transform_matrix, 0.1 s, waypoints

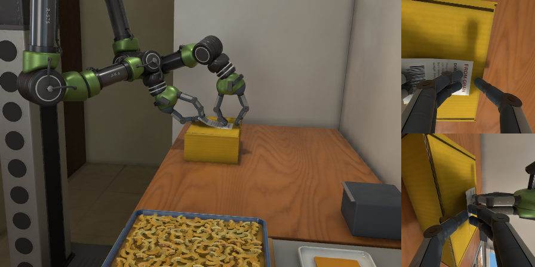R 448 -9 113, 90 -2 -44, 44 -1 90, 0, tips 0 -6 145, 12 6 147, -12 7 145. L 550 -11 104, 5 -1 -100, 100 -2 5, 20, tips 0 20 146, 12 -18 146, -12 -18 146. Base. Camera 581 -1332 419, -9 96 -26, 99 10 3
right matrix: 0.020 0.436 0.900 0.448 1.000 -0.010 -0.018 -0.009 0.001 0.900 -0.436 0.113; gripper: 0.000; thumb: 0.000 -0.006 0.145; index: 0.012 0.006 0.147; middle: -0.012 0.007 0.145
left matrix: 0.025 0.998 0.051 0.550 1.000 -0.024 -0.005 -0.011 -0.004 0.051 -0.999 0.104; gripper: 0.020; thumb: 0.000 0.020 0.146; index: 0.012 -0.018 0.146; middle: -0.012 -0.018 0.146
base: 0.000 0.000 0.000

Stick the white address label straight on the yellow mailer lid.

right matrix: 0.020 0.437 0.899 0.448 1.000 -0.010 -0.018 -0.009 0.001 0.899 -0.437 0.113; thumb: 0.000 0.005 0.139; index: 0.012 -0.005 0.142; middle: -0.012 -0.003 0.141
left matrix: 0.025 0.998 0.052 0.551 1.000 -0.024 -0.005 -0.011 -0.004 0.052 -0.999 0.101; gripper: 0.021; thumb: 0.000 0.019 0.146; index: 0.012 -0.018 0.147; middle: -0.012 -0.019 0.147
